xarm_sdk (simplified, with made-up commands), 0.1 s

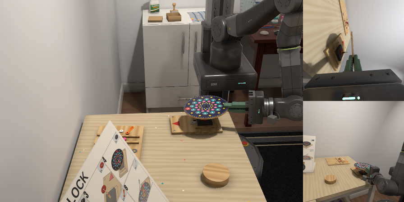R 498 -101 96, -26 -96 -11, -3 -10 99, 4. Camera 1432 -363 686, -86 -1 -51, 1 100 -3
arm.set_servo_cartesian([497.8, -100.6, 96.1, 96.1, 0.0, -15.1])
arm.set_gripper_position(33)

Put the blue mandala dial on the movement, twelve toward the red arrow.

arm.set_servo_cartesian([491.8, -100.1, 94.5, 95.8, 0.0, -15.9])
arm.set_gripper_position(5)
